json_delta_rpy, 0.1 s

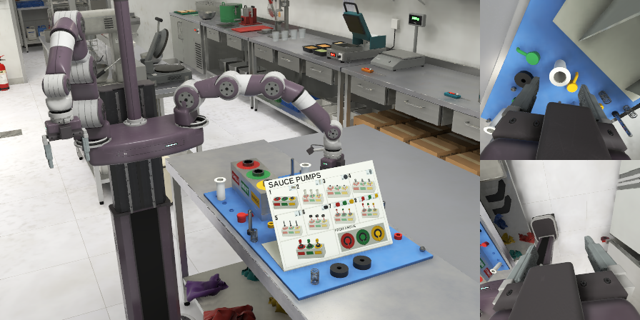R 360 -310 445, 0 0 -100, 0 -100 0, 94. L 376 618 143, 0 -1 -100, 42 -91 0, 79. Base. Camera 1937 -483 1023, -84 39 -37, 44 90 -4

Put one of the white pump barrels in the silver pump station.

{"right": {"position": {"x": 0.0, "y": -0.3, "z": -0.1}}, "left": {"position": {"x": -0.1, "y": 0.7, "z": -0.4}}}
